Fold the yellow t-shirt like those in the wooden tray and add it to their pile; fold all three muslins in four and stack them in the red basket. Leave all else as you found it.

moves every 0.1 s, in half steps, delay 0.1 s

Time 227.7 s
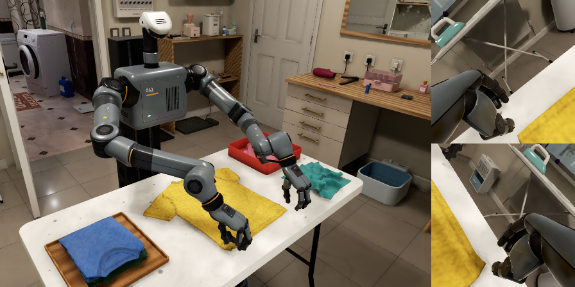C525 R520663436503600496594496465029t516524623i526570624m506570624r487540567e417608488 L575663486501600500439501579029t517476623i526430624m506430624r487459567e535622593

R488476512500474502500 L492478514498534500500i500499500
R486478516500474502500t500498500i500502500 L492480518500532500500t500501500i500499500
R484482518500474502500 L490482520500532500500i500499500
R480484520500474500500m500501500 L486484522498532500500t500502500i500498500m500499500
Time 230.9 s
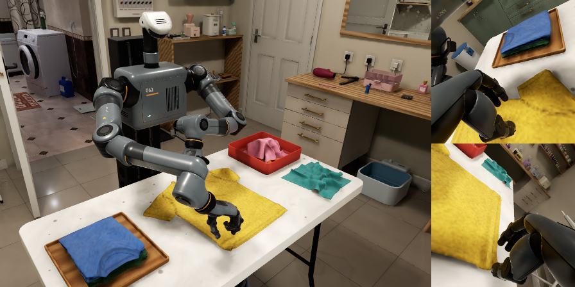C525 R513662444512599495588491547032t517523623i526571625m506571624r487540567e420609489 L477654494501600504519496598038t516480623i526426625m506426625r487459567e526632591

R500510502498490500500 L436516481502510500500e487470464
R502510502 L448516481500508502500e482484472
R502510500 L456518483500506502500
R500510500 L460520483500506500500
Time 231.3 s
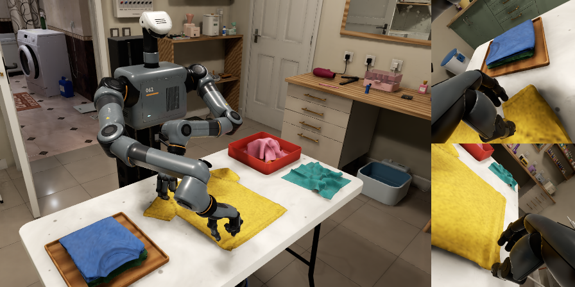C525 R513664445513599496585491553032t517523623i526571625m506571624r487540567e423609490 L462658490502600505526495596038t516480623i526426625m506426625r487459567e521627583

R500510502 L462522483
R500512502 L468526486498504500500
R500512502 L472528486498504502500
R500512502 L476530488500504502500
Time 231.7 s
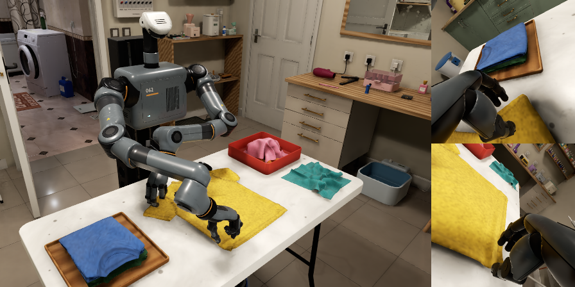C525 R513666445513599496585491552032t517523623i526571625m506571624r487540567e424610490 L454663487502600505529495595038t516480623i526426625m506426625r487459567e515628579

R500510502 L480528490500504500500
R500506500 L490518494
L496506498498502500500
hold
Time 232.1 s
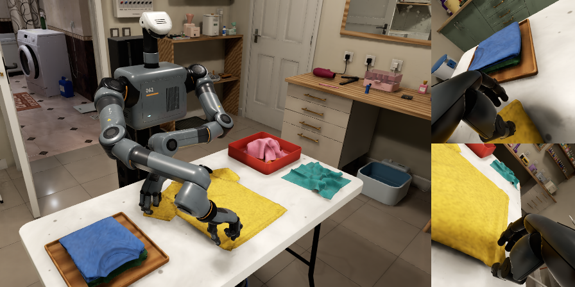C525 R513669445513599496585491552032t517523623i526571625m506571624r487540567e424611490 L450668484502600505532495595038t516480623i526426625m506426625r487459567e511629577

hold
hold
hold
R500498502
hold
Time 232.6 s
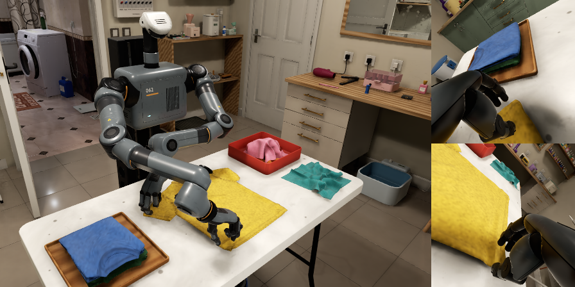C525 R513669445513599496585491552032t517523623i526571625m506571624r487540567e424611490 L450668484502600504532495594038t516480623i526426625m506426625r487459567e511629578

hold
hold
R498508498 L500508498
R498514498 L500516496
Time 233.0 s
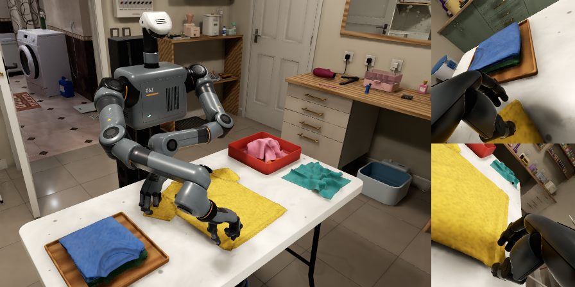C525 R513669445513599495585492552032t517523623i526571625m506571624r487540567e424611490 L450668484502600504532495595038t516480623i526426625m506426625r487459567e511629578

R500518498 L498518496
R500516498 L498518496
R500514500 L498516496
R500512500 L500514498
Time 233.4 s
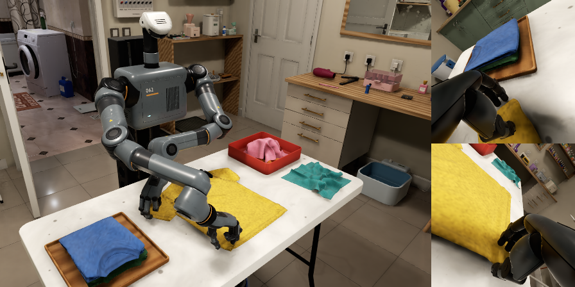C525 R513672445513599496585491553032t517523623i526571625m506571624r487540567e426612491 L450673483502600504532495595038t516480623i526426625m506426625r487459567e510630578

R500510498 L498510500
R502510498 L500508500
Li500499500
hold
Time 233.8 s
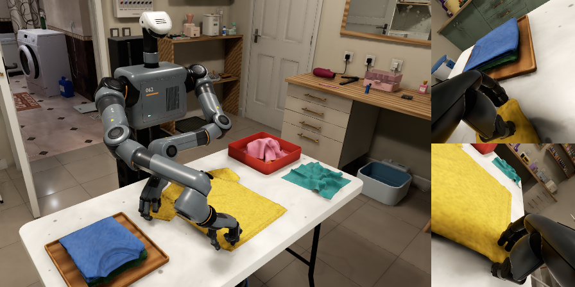C525 R513673445513599495585492552032t517523623i526571625m506571624r487540567e427612492 L450673483502600504532496595038t516480623i526427624m506426624r487459567e509630578

Rt499502500i500498500m500498500 Lt500498500i500501500m500502500
Rt500503500m500499500 Lt501494499i500502500m500503499r500500499
Rt500510498i500495499m500496499r500500498 Lt501487498i500505500m500506499r500500497
Rt501517496i499492498m500493498r500500497 Lt502482496i499509499m500508498
Rt501518496i499492498m500492498 Lt501485496m500507498r500500497
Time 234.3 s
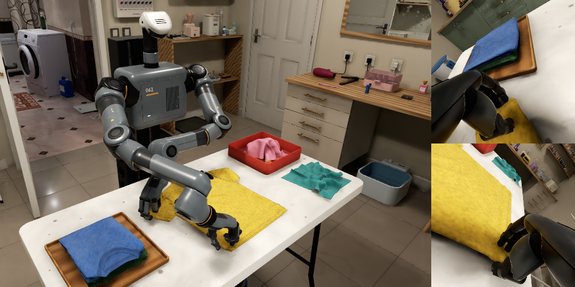C525 R513673444512599495585492552025t517527623i525568624m506568624r487540566e427612492 L450673483502600503532496595026t517472622i526429624m506430624r487459565e509630578

R504506502i500494499m500494498r500500497 L502506504t501489497i499508498m500506498r500500497
R502504502t501507498i500495499m500495499r500500497 Lt500494499i500506499m500505499r500500497
R502504502t500504499i500496500 L502504506t500496500r500500497
Rt500504499i500496500m500497500r500500497 Lt500497500i500503500m500503500r500500497
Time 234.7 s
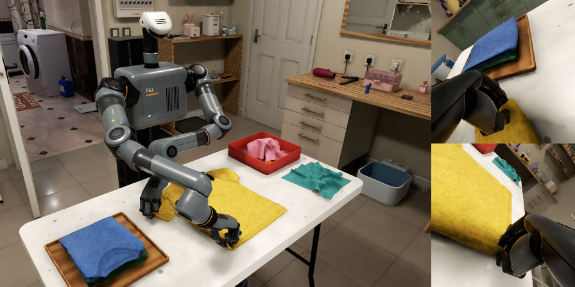C525 R514674445513599496585491552002t518542619i525561622m506560622r487540562e428612492 L450674483502600504532496595004t518459619i525438622m506438622r487459561e510631578

R502504500i500496500m500497500 L502504504t500496499i500504500m500504500
R504504502t500505499i500496499m500496499r500501497 L504504506t500496499i500504500m500504500r500499497
Ri500495499 L504504506t500496499i500504500m500504500
R504504502t501506498m500497499r500501498 L504504506t501495499i500505499m500503500
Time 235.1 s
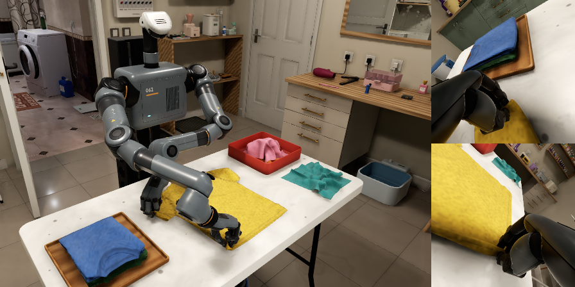C525 R515674445513599496585491552000t518543620i525558623m506557622r487541559e428612492 L450674484502600504532496594000t518457619i525441623m506442622r487459558e510631579

R504504502i500495499m500497500r500501499 L504504506t501494499i500505499m500504500r500499499
R504506502t501507498m500497500r500501499 L504504506t501493498i500506499m500504499
Rr500501499
R502506502t501508498i500495499m500497499r500501499 L502506504t501492497i499507498m500505498
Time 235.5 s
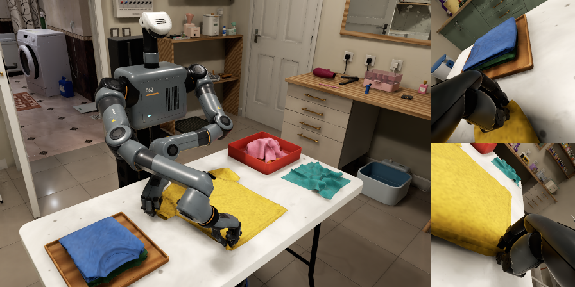C525 R515674446513599496585491552000t518542620i524558623m506556622r487542557e428612493 L450674485502600504532496594000t518457620i525441624m506444623r486458557e511631579

Ri500494498m500496498 L502506502i499507498
R502506500t501509497
Ri499493498 Lt501491497i499507498
Rm500496499 L502506502
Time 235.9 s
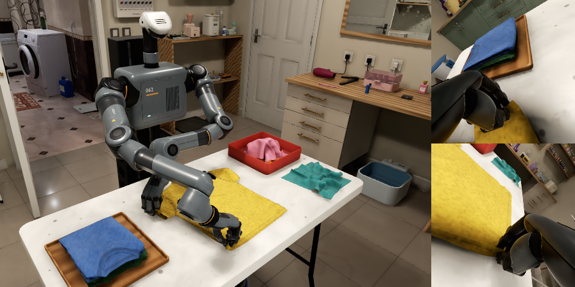C525 R515674446513599496585491552000t518543621i524558623m506556622r486543556e428612493 L450674486502600504532496595000t518457621i525442624m506444623r486457557e511632580

hold
Li499508497m500505498
Rt501510496m500496498
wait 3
R502498500498500502500e496492496 L504494502500502500500
R502492502496500504500 L506480504498504502500
R504486504496500504500 L506470506496506502500
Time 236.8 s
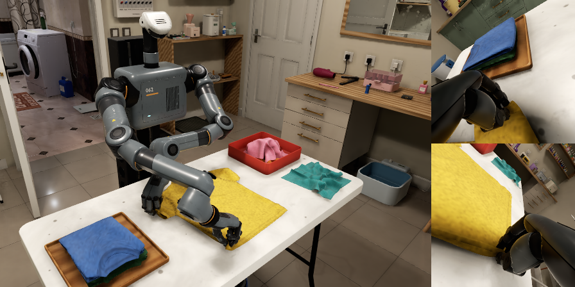C525 R515673446512599495585492553000t518542621i524557624m506555622r486543556e428611492 L451673486502600504533496594000t518457621i524442624m506445623r486457557e512631580

R504482506496498504500t501505499i500496499m500498500 L508468508496508502500
R506482506496498506500t500501500i500498499m500500501 L508468510496508502500
R506486506494500506500 L512468510496506502500
R508488508494500506500i500497500m500499500 L516468514492508502500
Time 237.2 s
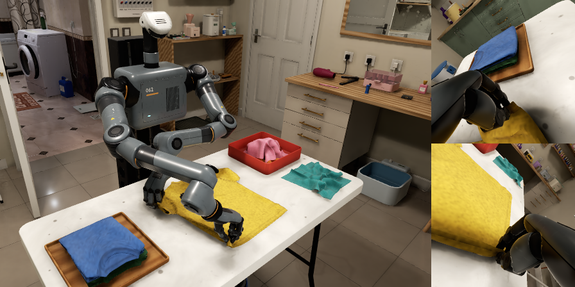C525 R516670447509599492584497554000t518542621i524558624m506555623r486543556e427610491 L452667488500600501538499593000t518457621i524442624m506445623r486457557e516630581

R510486510494500506500i500497500 L520464520490512504500
R514486512494498506500 L526464526490514506500
R516488514494498506500t500503499i500497499 L532464530490514506500
R516492516494500506500 L533470533490514506500
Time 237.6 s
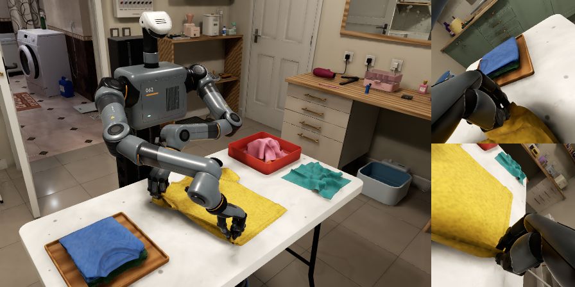C525 R518667448505599488584503554000t517541622i524557624m506555623r486543556e427608491 L456659491497600494545507589000t518457621i524442624m506445623r486457557e522630587

R514494514494500508500 L533476533490514506500
R514494512492500508500 L533482533490514508500
R516496514492498506500 L533486533490516508500
R514498514492498506500 L533492533492516508500
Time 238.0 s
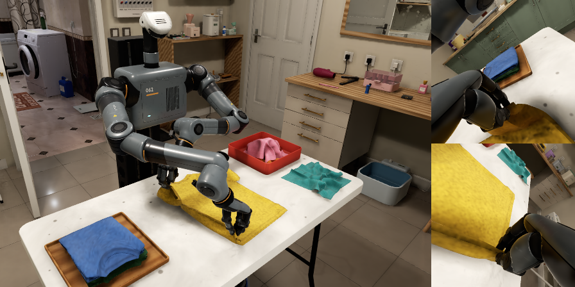C525 R521666451499598483584510554000t517541622i524557624m506555623r486543556e429607491 L464654498492599486553516583000t518457621i524442624m506445623r486457557e531631597

R514498514492498508500 L533494533492516508500
R514500514490498508500 L535496533492516508500e533490551
R514500514490500506500 L537498533492516508500
R514500514492500506500 L539504535492514508500
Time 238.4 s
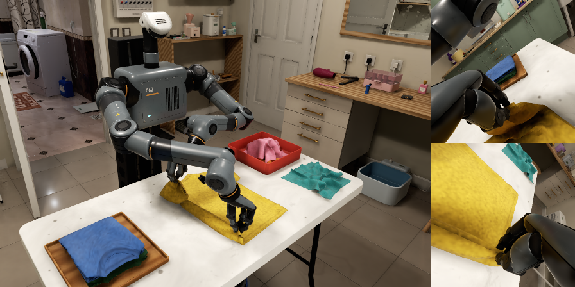C525 R524665454494597476582518554000t517541622i524557624m506555623r486543556e432606492 L471652505484597480562525575000t518457621i524442624m506445623r486457557e538630608

R514502514492498508500 L539508537492514508500
R516504514490498508500 L539516537494516508500
R516506514490500508500 L539520537494516508500
R514506512490500508500e518492508 L537524535494516508500
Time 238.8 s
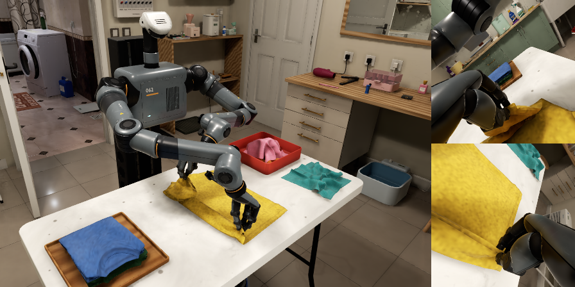C525 R527666457490595470581526553000t517541622i524557624m506555623r486543556e435606494 L479654513477594477568533565000t518457621i524442624m506445623r486457557e543629620

R512508512490500508500e516492508 L534526531494516508500
R510506510490500508500 L530526526496512508500
R508508510492500506500 L528524524496510506500
R510508510494498504500 L526524522496508504500
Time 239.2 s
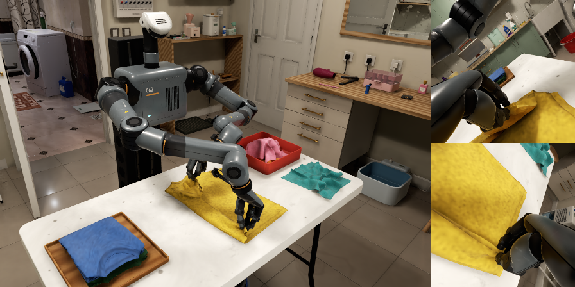C525 R530667459484591463579534551000t517541622i524557624m506555623r486543556e439604495 L486659519468592475572540556000t518457621i524442624m506445623r486457557e544629629

R508508508494498504500 L524526520498508504500
R508508506492500506500 L520526518498510506500
R508508506492500506500 L518528516498508506500
R506508506492500506500 L516530514498508504500
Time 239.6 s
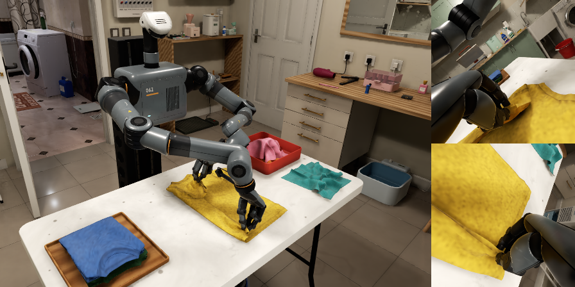C525 R531669461481589458577540549000t517541622i524556624m506555623r486543556e442605497 L491664524463590475574544550000t518457621i524442624m506445623r486457557e542631633

R504508506494500504500 L514528512498508504500
L508516506
hold
hold
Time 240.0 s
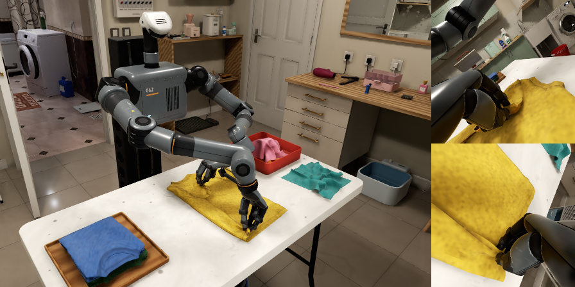C525 R532670462478586455576544547000t517541622i524556624m506555623r486543556e444605499 L494670526460588475575547546000t518457621i524442624m506445623r486457557e541634635

hold
hold
L504502504
R502502502 L508502508
L510502510
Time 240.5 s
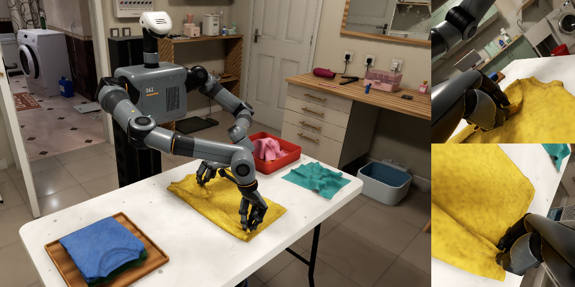C525 R532670462478586455576544548000t517541622i524556624m506555623r486543556e444605499 L494670527460588476575547546000t518457621i524442624m506445623r486457557e541634635

R502500504 L510502510
R502500502502500498500t500501500r500499502 L508502508500502498500
R502500502504500496500t500496501i500501500m500503501r500499505 L506500504502502494500
R502498502504500496500t500493501i500503500m500505501r500498509 L504498502504502492500t500495498i500505498m500503499r500501502
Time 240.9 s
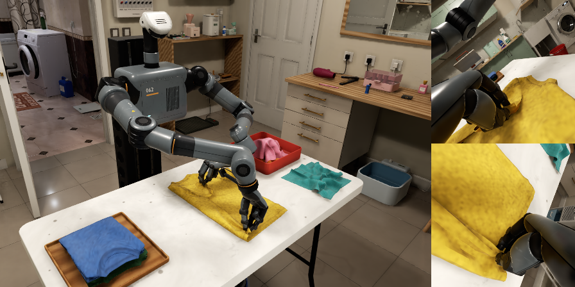C525 R533671462479587456577543548000t517541622i524556624m506555623r487542557e444605499 L496670529461589476576546545000t518457621i524442624m506445623r486457557e541633637

R504498504506500494500t500492501i500504500m500505501r500498508 L502498502504502494500t500504501i500499500m500497501r500502506
R504498504506500494500t500494501i500505500m500505500r500499505 L502498504504502494500t499511503i500496501m500494502r500501507
R504498502506500494500t500496501r500500502 L504500504504502494500t499511503m500493502r500500507
R504498502504500494500t500496500i500504500m500504500r500500501 L502500504504502494500t499511502i500495501m500493501r500501505
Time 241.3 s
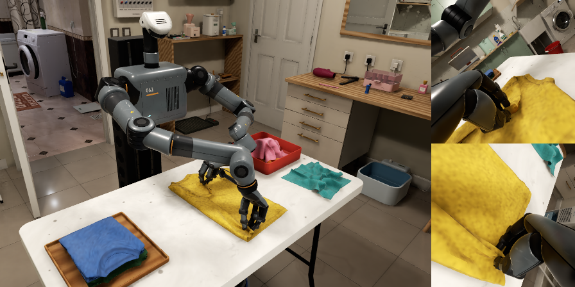C525 R534671463482590459578538550012t517533623i525561624m506561624r487540566e443606498 L497670529465591479579541546006t517463623i525440624m506441624r487459563e542631636

R504500504504500494500t500497500 L502498504504502494500t500504500i500498500m500498500r500501503
R504500506506500494500t500496500i500504500m500504500 L504498504504502492500t500505500i500496500m500496500
R504498506506500496500 L506498504504502492500
R506500506506500494500 L506500506504502494500
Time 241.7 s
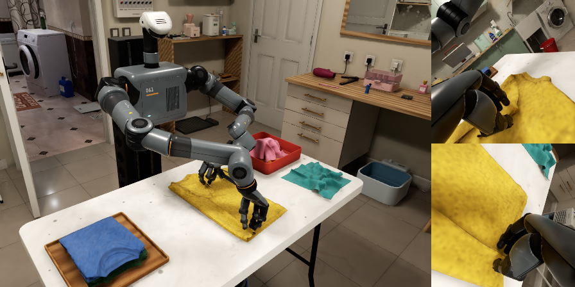C525 R535670464486592463580533551020t517529623i525565624m506565624r487540567e442606498 L498670530469594483582535546019t517471624i525436625m506436625r487460567e543630635

R510500508506502494500 L508500508504500492500e510484502
R510500510508502494500 L512502512504500492500e510482506
R512500512508502492500 L514502514504500492500
R512502512506502492500 L516502516504500492500
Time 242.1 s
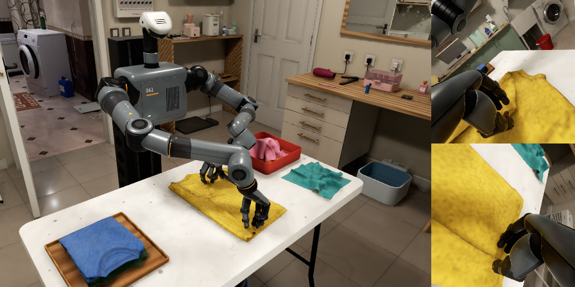C525 R537671466490594468581526552022t517528624i525566624m506566624r487540567e442607498 L500670533474596486583530546022t517472624i525434625m506434625r487460567e545627636

R514500512506502494500 L516502516504500492500
R514500512508502494500 L518502516504500492500
R514502512508502492500 L518502518506500492500
R512502510508502492500 L516502516506500492500
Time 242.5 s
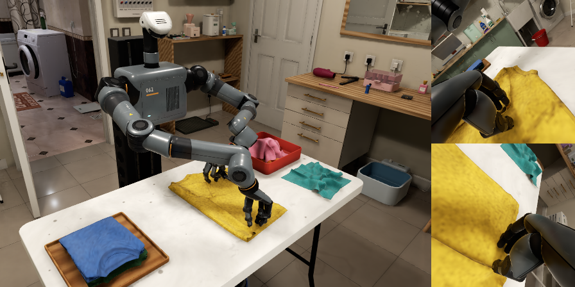C525 R540671469494596473583520552022t517528624i525566624m506566624r487540567e442608499 L504671536480597489585523547022t517472624i525434625m506434625r487460567e546624638

R508498508506502492500t500498500i500502500m500502500 L514498514504500490500t500502500i500498500m500498500
R504486508508502494500 L514486512504496490500
R502472508510502494500t500497500i500503500m500503500 L514472508506492490500
R500458508512502494500t500497500 L516460504506492490500t500503500i500497500m500497500
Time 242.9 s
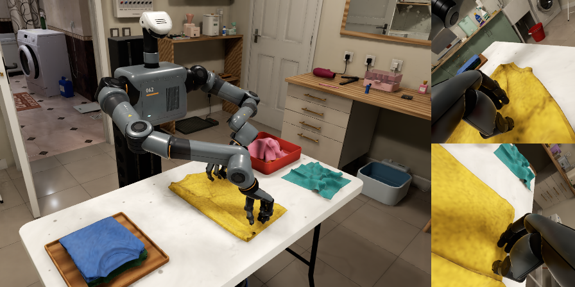C525 R542669471499598479585512551025t517526623i525568624m506568624r487540567e442609499 L508669539487599492585515550025t516474624i525433625m506432625r487460567e547621640

R494452508512502494500t500497500i500502500m500502500 L518454504506492490500t500502500i500498500m500498500
R490454510510504496500e472484480 L524456504504488494500t500502500i500498500
R482460510508508498500t500498500i500502500m500502500 L528462504502484498500i500499500m500499500
R478462514508510498500 L534468503502482498500t500501500i500499500
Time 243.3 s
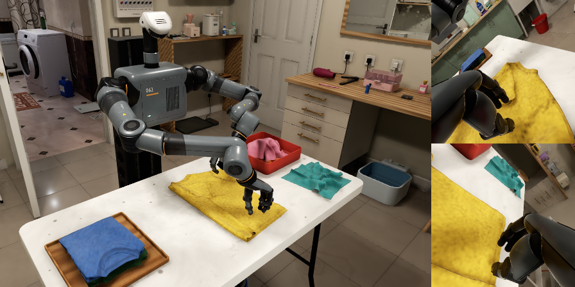C525 R541660473502599486587505550030t517523623i526570624m506570624r487540567e437607495 L513660540493600495582509557029t516476624i526430625m506430625r487460567e550615642

R470466516508508498500t500498500m500502500 L540470503502482498500i500499500
R464466517508508500500 L546470499502482498500
R458466517510508500500i500501500 L552472499502482498500t500501500
R452466519510508498500 L556474499502484498500
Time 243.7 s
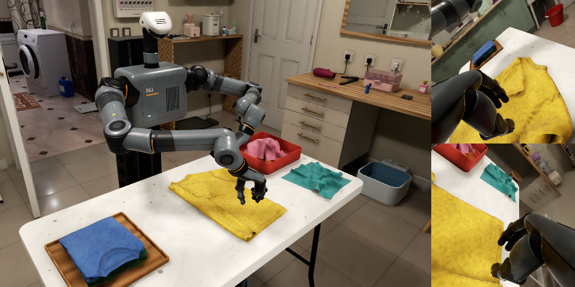C525 R534652477502600491590502544034t517522623i526571624m506572624r487540567e428606490 L522653540495600495573507568031t516476624i526429625m506430625r487460567e550611645

R450472519508508498500 L556478499502484498500
R468482513 L536484499
R488494506502502500500
hold
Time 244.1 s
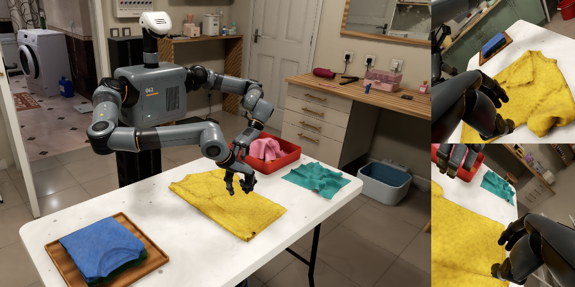C525 R526647480504600495592498540035t517521623i526572624m506572624r487540567e416605487 L531649540496600496567505574031t516477624i526429625m506429625r487460567e551607647

R502502498
hold
hold
L498500500
hold
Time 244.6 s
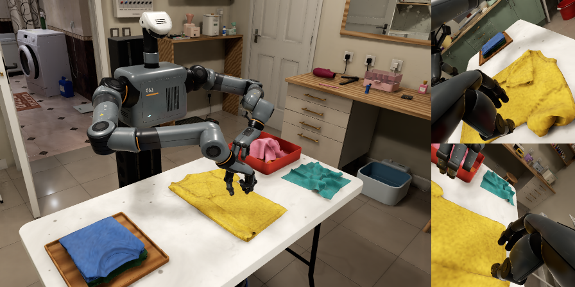C525 R526647480503600496592499540035t517521623i526572624m506572624r487540567e416605487 L531649540496600496567505574031t516477624i526429625m506429625r487460567e551607647

L498500500
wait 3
R486500516502498502500 L522500492498498500500
R470500532502496502500t500501500i500499500m500499500 L542500485498496498500e502498492
R465500537502496502500t500504500 L548500481498494498500e504494484
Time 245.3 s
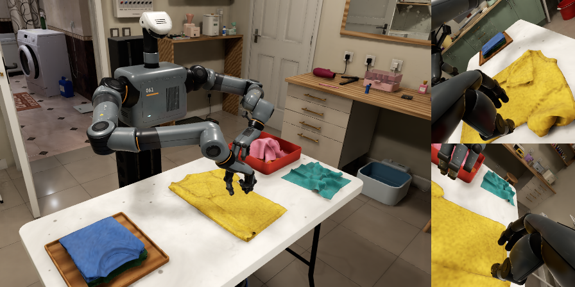C525 R525647481503600496592499540035t517521623i526572624m506572624r487540567e415605487 L532650540497600495566506574031t516477624i526429625m506429625r487460567e551608647

R467498539502496502500t500501500 L544500479498494498500
R469500540502494502500t500503500m500499500e472494496 L544498477498496498500
R471500538502494502500t500499500i500499500 L542498477498496498500
R473500536504496504500t500503500i500500501m500499500 L540500477498496498500
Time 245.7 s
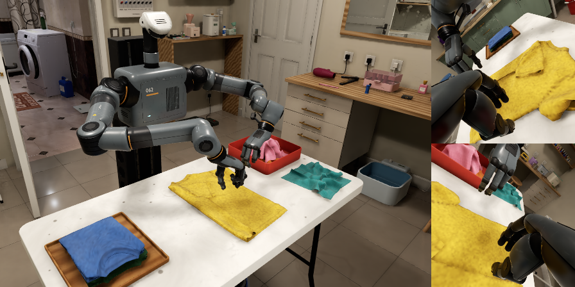C525 R518647490502600497590499543031t517524623i526571624m506571624r487540567e407605486 L542650535498600494564506577031t516477624i526429625m506429625r487460567e552607643

R473500536504496504500t500499500i500499500 L536500475498494498500
R475500536502496502500t500503500m500499500 L536498471496494496500
R479500536502494502500t500499500i500499500 L532500469496496496500
R485500538500494504500t500499500 L531502466
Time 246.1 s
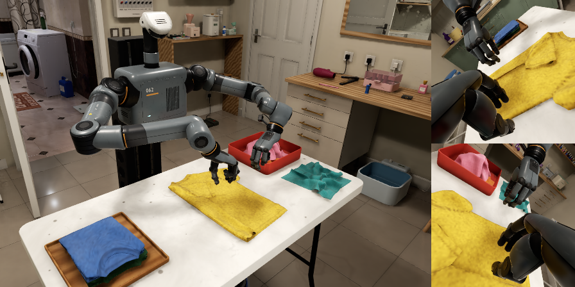C525 R512647498500600499589500546029t517525623i526570624m506570624r487540567e403605485 L551649529499600492561506579031t516477624i526429625m506429625r487460567e552608637

R491502544498492506500 L529502462498498498500
R499504552496492506500 L527506458496498498500
R507508560496492506500 L525506454496498498500
R515510566496492508500 L523508452
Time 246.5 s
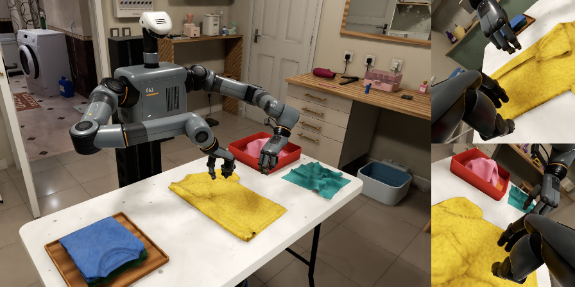C525 R510648507497600497586504551030t517524623i526570625m506570624r487540567e403605485 L557650521501600491560507580031t516477624i526429625m506429625r487460567e552610629

R521510570496492508500i500499500 L521510450498498498500
R527512570496492506500 L519514450496498498500
R529514570496492506500 L517514452496498498500
R531514568496492506500e558502513 L515514458496498498500
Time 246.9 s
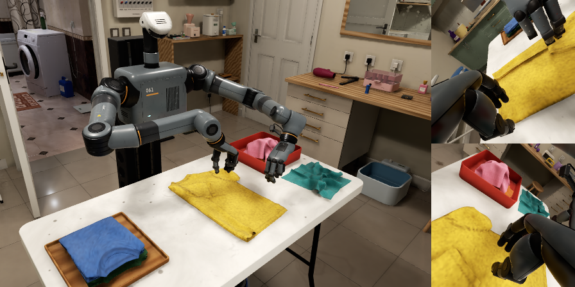C525 R514650521492599494583510555030t517524623i526570625m506570624r487540567e413607487 L562653511502599489559508580031t516477624i526429625m506429625r487460567e550611618

R531514564496492506500m500501500e558498515 L511514462496498498500
R529516558496492506500t500501500m500499500 L508516468
R525516550496492506500t500500501m500501500 L506514474498498498500
R523516542496494506500t500504500i500498500m500498500r500500499 L502516480498498498500
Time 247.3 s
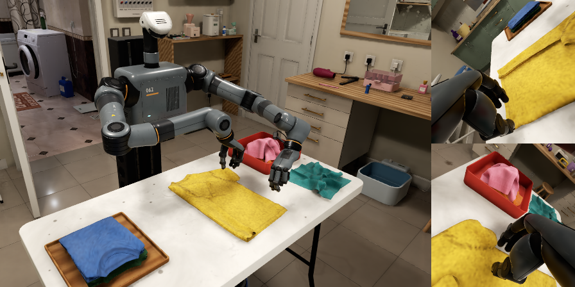C525 R521654535487599490578516560030t517524623i526569625m506570624r487540567e426607490 L564656502502599487558509581031t516477624i526429625m506429625r487460567e547611608

R523516536494494506500t500501500i500499500m500499500r500501500 L500518484
R521518534494494506500r500500501 L500522486
R521520532494494506500r500500501 L502524488
R520522530494494506500 L502526490
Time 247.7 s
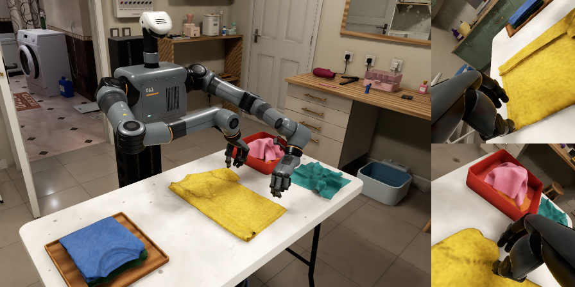C525 R526657543483597485575523563027t517526624i525568625m506569624r487541567e437607495 L565660498503599487558509581031t516477624i526429625m506429625r487460567e545612604

R520522528494494506500 L500526492
R520522524494494506500 L498528494
R518522520494494506500 L500528494
R510514512 L500518496
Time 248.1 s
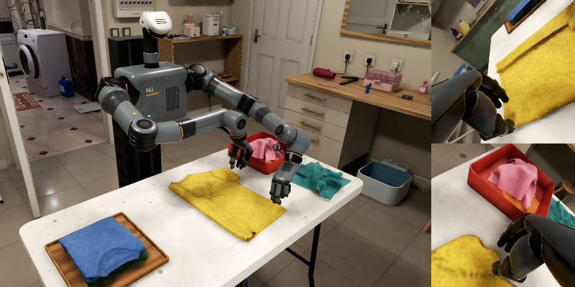C525 R530662549478596480570529565027t517525624i525568625m506569624r487540567e445608501 L565666496503599486558509581031t516477624i526429625m506429625r487460567e543614601

hold
hold
hold
R500512500 L500508502
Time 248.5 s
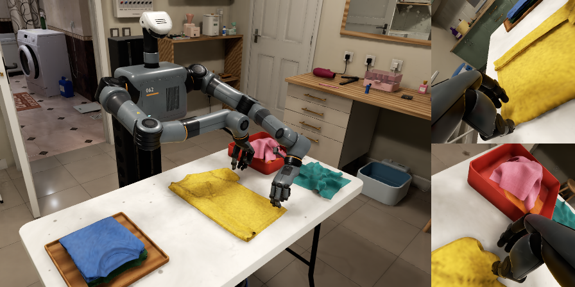C525 R531664551477595478569531565027t517525624i525568625m506569624r487540567e447608503 L565668496503599486558509581031t516477624i526429625m506429625r487460567e543615600

R500522500 L502516502
R500526500 L502518502
R498526500 L502516500e498498500
R498524500 L502514500
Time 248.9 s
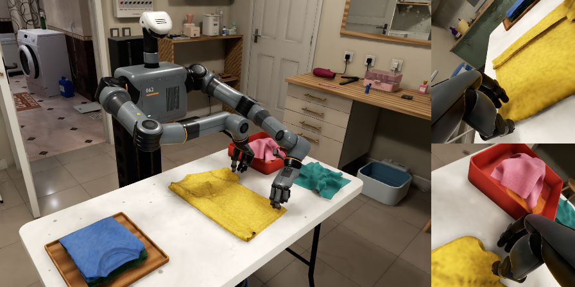C525 R531668551477595479569531565027t517525624i525568625m506569624r487540567e447610503 L565671496503599486558509581031t516477624i526429625m506429625r487460567e542616600

R498520500 L502512502
R500514500 L500508500
R500510500t500502500i500498500m500498500 L500506500t501499500i500501500m500501500
R500506498t500504499m500499500r500500499 L500508500t501498500
